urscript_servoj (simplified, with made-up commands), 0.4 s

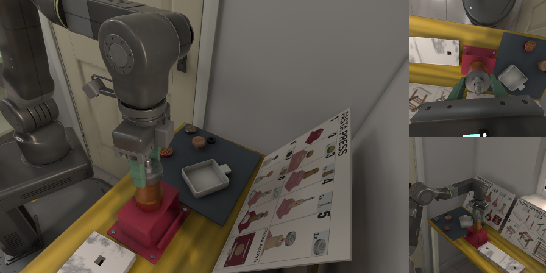R joints 67 31 59 0 90 165, 209 -522 187, -1 0 -100, 79 61 -1, 55. Torso joints 266. Base. Camera 88 -800 515, 53 57 -63, 79 -61 11
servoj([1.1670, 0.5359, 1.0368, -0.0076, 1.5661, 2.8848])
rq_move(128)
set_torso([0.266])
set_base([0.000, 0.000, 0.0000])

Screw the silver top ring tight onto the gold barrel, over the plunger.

servoj([1.1653, 0.5355, 1.0392, -0.0070, 1.5649, 2.8870])
rq_move(93)
